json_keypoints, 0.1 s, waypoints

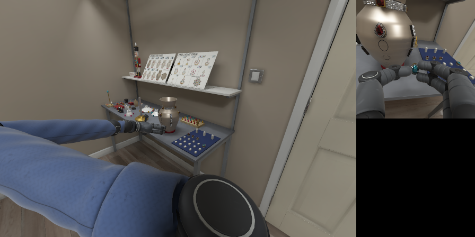R 451 -888 847, -57 -76 -32, -81 57 8, 10, tips 0 -20 158, 15 13 160, -15 12 160. Base. Head -72 22. Camera 85 -93 1283, 28 -88 -38, -95 -31 0
{"arm": {"points": [519.4, -796.6, 884.5, 463.5, -896.4, 845.5, 439.1, -879.2, 848.0], "thumb": [0.0, -19.8, 158.2], "index": [15.2, 13.0, 160.3], "middle": [-15.2, 12.4, 160.4]}, "base": [0.0, 0.0, 0.000], "head": [-1.260, 0.390]}

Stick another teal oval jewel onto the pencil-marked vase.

{"arm": {"points": [575.1, -815.1, 860.8, 518.8, -921.3, 868.9, 502.0, -910.5, 869.0], "thumb": [0.0, -16.1, 156.8], "index": [15.2, 9.9, 158.3], "middle": [-15.2, 8.5, 158.5]}, "base": [0.1, 0.1, 0.000], "head": [-1.243, 0.394]}
